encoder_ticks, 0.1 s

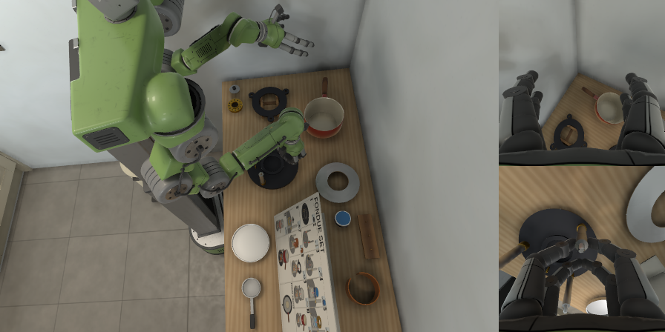R joints -21 -38 58 75 140 118 -143, 354 -94 864, -1 -1 -100, 56 -83 0, 11, tips 19 -13 145, 18 13 146, -18 5 145, -18 -5 145. L joints -16 -61 70 116 127 91 -91, 457 200 1162, 79 21 -58, 26 -96 0, 126, tips 18 74 147, 18 -74 147, -18 -74 147, -18 74 147. Torso joints 816. Base. Camera 202 -607 2040, -1 40 -91, 96 -24 -11
1809,1616,2704,2906,3643,3388,420,11,19,-13,145,18,13,146,-18,5,145,-18,-5,145,1866,1359,2843,3371,3495,3084,1011,126,18,74,147,18,-74,147,-18,-74,147,-18,74,147,816,0,0,2048

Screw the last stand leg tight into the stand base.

1790,1641,2661,2941,3631,3408,764,0,19,15,129,18,-28,118,-18,-33,116,-18,33,116,1866,1359,2843,3370,3496,3084,1011,126,18,74,147,18,-74,147,-18,-74,147,-18,74,147,816,0,0,2048
